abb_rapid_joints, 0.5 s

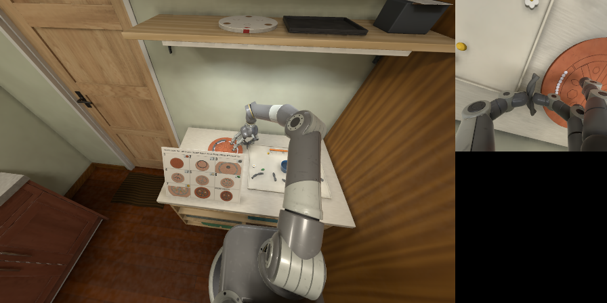R joints 13 66 39 67 -58 71 -99, 742 101 909, -2 3 -100, -30 95 4, 7, tips 0 -18 158, 30 100 174, 0 12 161, -30 100 174. Torso joints 839. Base. Camera 16 164 1703, 63 6 -77, 10 -100 0
MoveAbsJ [12.8,66.0,38.8,67.0,-58.4,70.8,-99.3], vmax, fine, tool0;
g_MoveTo 6.8;
Set_thumb [0.0,-17.7,158.0];
Set_index [30.3,100.0,174.0];
Set_middle [0.0,12.5,160.6];
Set_ring [-30.3,99.5,173.9];
Set_torso [839.2];
Set_base [0.0,0.0,0.0];

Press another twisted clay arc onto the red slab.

MoveAbsJ [0.0,75.1,39.9,45.8,-64.0,82.8,-140.4], vmax, fine, tool0;
g_MoveTo 0.0;
Set_thumb [0.0,-14.1,156.3];
Set_index [30.3,99.6,174.3];
Set_middle [0.0,7.7,157.3];
Set_ring [-30.3,100.1,174.2];
